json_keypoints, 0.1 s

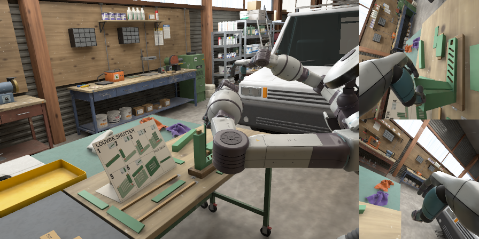R 686 -658 425, 39 -30 -87, 70 -52 49, 57, tips 22 19 153, 29 96 155, 6 97 155. L 753 -111 249, 42 24 -87, -43 90 4, 18, tips 24 -30 135, 26 -81 137, 9 -56 78. Base. Camera 385 1165 708, 36 -89 -30, -93 -36 -6
{"right": {"points": [639.7, -621.8, 528.9, 659.3, -638.4, 405.6, 713.3, -678.2, 443.6], "thumb": [21.8, 19.0, 153.1], "index": [29.5, 96.3, 154.8], "middle": [5.7, 96.7, 154.6]}, "left": {"points": [702.2, -139.2, 353.5, 744.6, -93.5, 249.2, 761.1, -127.9, 247.8], "thumb": [24.3, -30.0, 134.9], "index": [25.5, -81.3, 136.8], "middle": [8.6, -55.8, 78.1]}, "base": [0.0, 0.0, 0.000]}

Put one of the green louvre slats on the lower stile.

{"right": {"points": [639.7, -621.8, 528.9, 659.4, -638.4, 405.5, 713.3, -678.2, 443.5], "thumb": [21.9, 18.6, 153.1], "index": [29.4, 96.4, 154.8], "middle": [5.7, 96.0, 154.5]}, "left": {"points": [703.4, -137.8, 352.2, 748.6, -99.1, 247.4, 758.5, -119.6, 246.6], "thumb": [24.0, -42.8, 128.0], "index": [28.6, -64.1, 128.5], "middle": [8.6, -55.8, 78.0]}, "base": [0.1, 0.1, 0.000]}
